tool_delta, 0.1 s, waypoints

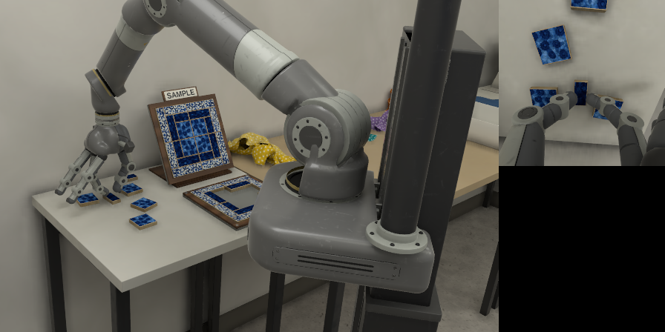R -325 640 1340, 1 100 0, -73 0 -69, 13, tips 0 -19 176, 30 125 157, 0 17 178, -30 125 157. Base. Camera 1482, 2 39 92, 100 -6 0

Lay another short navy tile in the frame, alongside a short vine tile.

R498501507499499500501t500499500i500500501m500500500r500500500 B500500500
